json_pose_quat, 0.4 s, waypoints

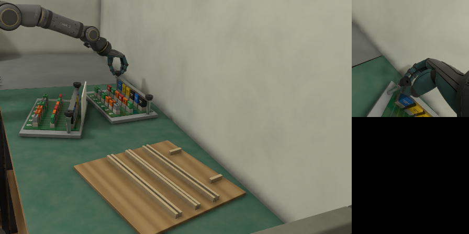R 725 149 100, 19 4 -98, 98 9 19, 22, tips 12 19 105, 21 54 105, 5 54 105. Base. Camera 185 -1341 590, 45 80 -39, 89 -45 11
{"arm": {"position": [0.725, 0.149, 0.100], "rotation": [0.058, 0.671, 0.735, 0.077], "gripper": 0.022, "thumb": [0.012, 0.019, 0.105], "index": [0.021, 0.054, 0.105], "middle": [0.005, 0.054, 0.105]}, "base": [0.000, 0.000, 0.000]}

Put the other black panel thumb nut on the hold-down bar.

{"arm": {"position": [0.725, 0.149, 0.096], "gripper": 0.008, "thumb": [0.012, 0.020, 0.105], "middle": [0.005, 0.053, 0.105]}}
